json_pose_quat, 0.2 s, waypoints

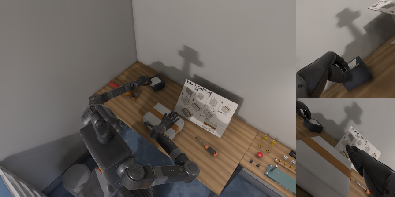R 451 23 944, 33 11 -94, 90 28 34, 30, tips 55 104 74, 27 143 97, 4 153 102, -18 145 97, -40 123 85. L 630 478 883, 71 -5 -70, -70 5 -71, 2, tips 15 -40 123, 21 -56 125, 4 -57 125, -13 -54 122, -28 -54 109. Base. Camera -109 -567 2273, 35 51 -78, 80 -60 -3
{"right": {"position": [0.451, 0.023, 0.944], "rotation": [0.103, 0.582, 0.794, 0.142], "gripper": 0.030, "thumb": [0.055, 0.104, 0.074], "index": [0.027, 0.143, 0.097], "middle": [0.004, 0.153, 0.102], "ring": [-0.018, 0.145, 0.097], "little": [-0.040, 0.123, 0.085]}, "left": {"position": [0.630, 0.478, 0.883], "rotation": [0.263, -0.631, 0.674, -0.280], "gripper": 0.002, "thumb": [0.015, -0.040, 0.123], "index": [0.021, -0.056, 0.125], "middle": [0.004, -0.057, 0.125], "ring": [-0.013, -0.054, 0.122], "little": [-0.028, -0.054, 0.109]}, "base": [0.000, 0.000, 0.000]}

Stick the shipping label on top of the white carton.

{"right": {"index": [0.027, 0.144, 0.097], "middle": [0.004, 0.153, 0.103]}, "left": {"position": [0.630, 0.478, 0.880], "rotation": [0.260, -0.632, 0.674, -0.279], "gripper": 0.000, "thumb": [0.016, -0.046, 0.122], "index": [0.021, -0.051, 0.123], "middle": [0.004, -0.054, 0.124], "ring": [-0.013, -0.052, 0.121]}}
